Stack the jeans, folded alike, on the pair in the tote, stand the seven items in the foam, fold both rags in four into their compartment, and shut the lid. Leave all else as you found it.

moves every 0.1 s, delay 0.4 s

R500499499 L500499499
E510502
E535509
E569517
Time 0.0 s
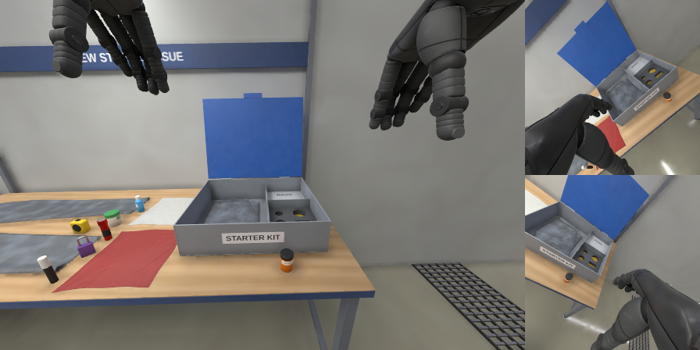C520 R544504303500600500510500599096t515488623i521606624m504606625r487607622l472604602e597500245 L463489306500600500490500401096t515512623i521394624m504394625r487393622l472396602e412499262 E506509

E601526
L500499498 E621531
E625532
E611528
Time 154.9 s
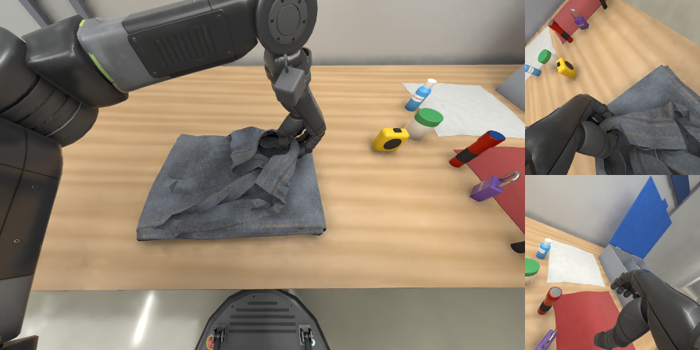C557 R633536291520595524561469573078t515500624i521593626m504593625r487593622l473592608e639549210 L515570312467594500406467501010t517460622i521435626m504435625r487437622l472435610e434527295 E500538

L499500499500500495500i500501500
L500500499500500495500i500501500
L500499499500500495500t500499500
L499498499500500495500
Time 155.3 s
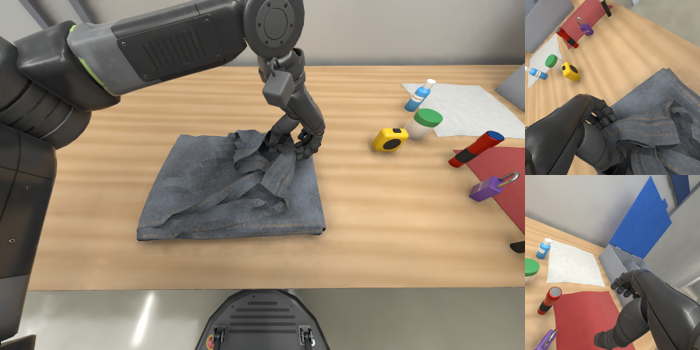C557 R633536291520595524561469573078t515500624i521593626m504593625r487593622l473592608e639549210 L515570312474597500403474501045t514484624i521424625m504424625r488426622l473423609e431528294 E500538

L499499499500500495500
L499500499500500495500
hold
hold
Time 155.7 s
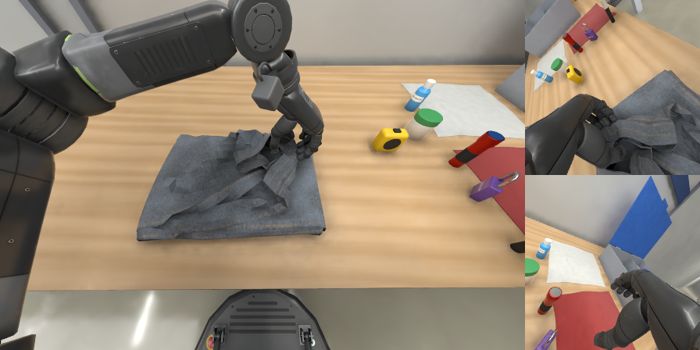C557 R633536291520595524561469573078t515500624i521593626m504593625r487593622l473592608e639549210 L516570312481598500402481501041t515481624i521425625m504425625r488425622l473423609e428530294 E500538

hold
L501499499500500498500
L502499499500500495500
L503500499500500492500
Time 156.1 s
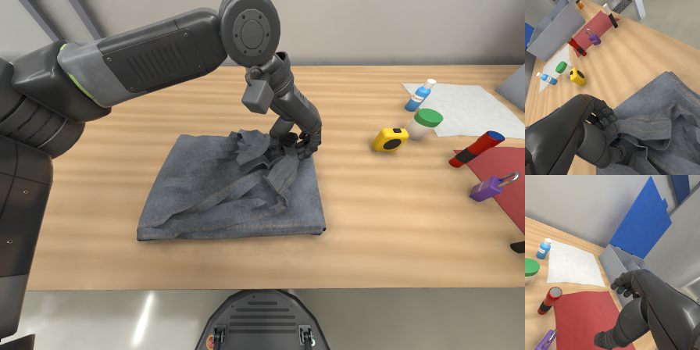C557 R633536291520595524561469573078t515500624i521593626m504593625r487593622l473592608e639549210 L516571312486599500401486501041t515481624i521425625m504425625r488425622l473423609e426533294 E500538

L505501499500500490500
L507501499500500489500
L508501499500500487500
L509500499500500486500
L509501499500500485500
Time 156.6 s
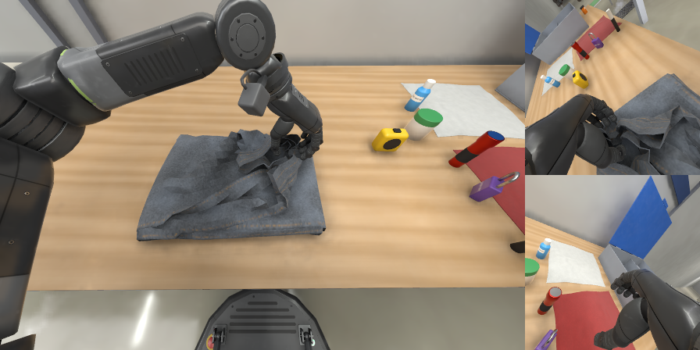C557 R633536291520595524561469573078t515500624i521593626m504593625r487593622l473592608e639549210 L517571312492600500400492501041t515481624i521425625m504425625r488425622l473423609e424535294 E500538

L510501499500500486500e493517498
L511502498500500488500
L512501498500500492500
L513501498500500494500
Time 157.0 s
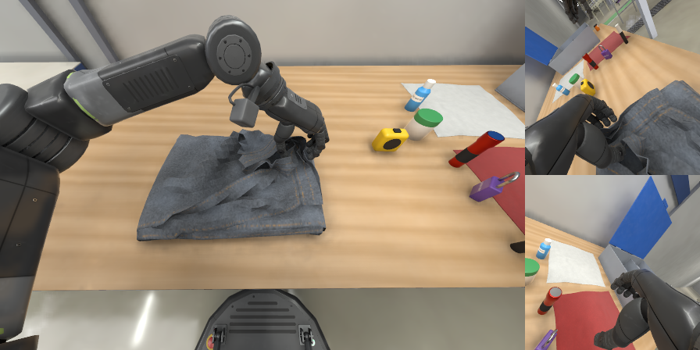C557 R633536291520595524561469573078t515500624i521593626m504593625r487593622l473592608e639549210 L521571312506600500400506501041t515481624i521425625m504425625r488425622l473423609e420542294 E500538

L514500499500500496500
L514500499500500496500
L514500498500500496500
L514500498500500496500
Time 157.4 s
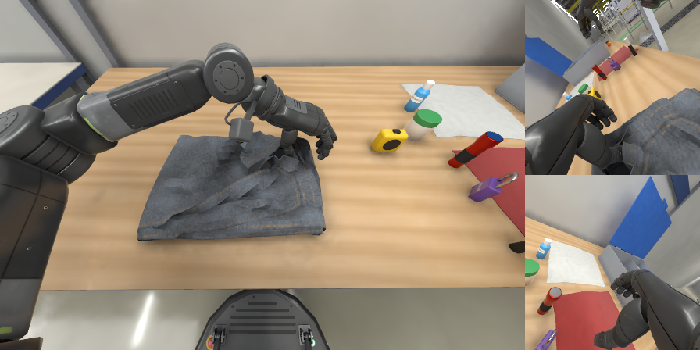C557 R633537292520595524561469573078t515500624i521593626m504593625r487593622l473592608e639549210 L527573312525597500403525501041t515481624i521425625m504425625r488425622l473423609e419548294 E500538

L514499498500500497500
L514499498500500497500
L515499498
L517499498
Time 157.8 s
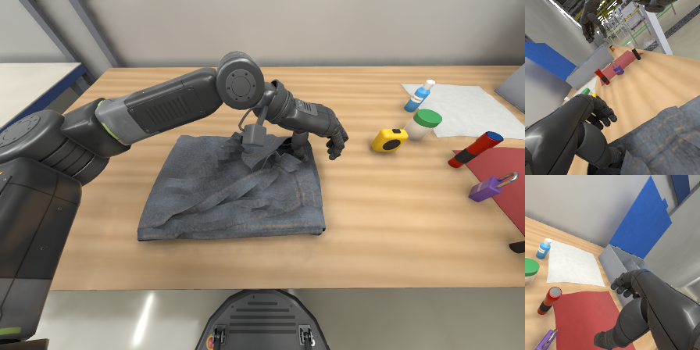C557 R633537291520595524561469573078t515500624i521593626m504593625r487593622l473592608e639549210 L532573312530595499405530501041t515481624i521425625m504425625r488425622l473423609e422551295 E500538

L518498498e516494504
L516497498
L513497498
R499498499 L509497499
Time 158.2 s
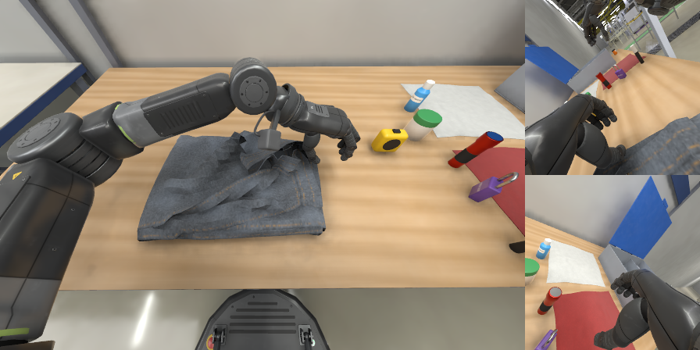C557 R633537291520595524561469573078t515500624i521593626m504593625r487593622l473592608e639549210 L540573311534594499406534501041t515481624i521425625m504425625r488425622l473423609e427552296 E500538

L506496498501499502500
L503494498501499504500
L502491498500500506500
L502489498500500506500
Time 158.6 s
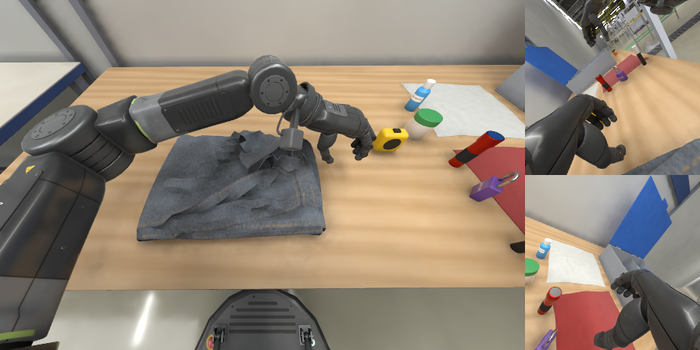C557 R633536291520595524561469573078t515500624i521593626m504593625r487593622l473592608e639549210 L546572311534594499406534501041t515481624i521425625m504425625r488425622l473423609e433550297 E500538

L502487498500500506500
L501485498500500506500
L501483498500500506500
L501481497500500506500
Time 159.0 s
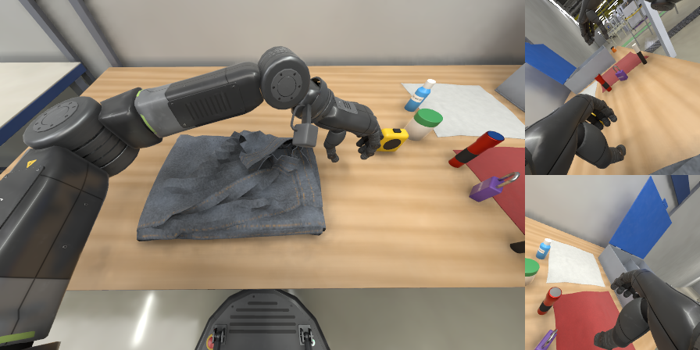C557 R633536291520595524561469573078t515500624i521593626m504593625r487593622l473592608e639549210 L548571311529596500404529501041t515481624i521425625m504425625r488425622l473423609e436546298 E500538

L501480496500500506500
L500478497501500506500
L500480497501500505500
L500482497500500504500e511483497
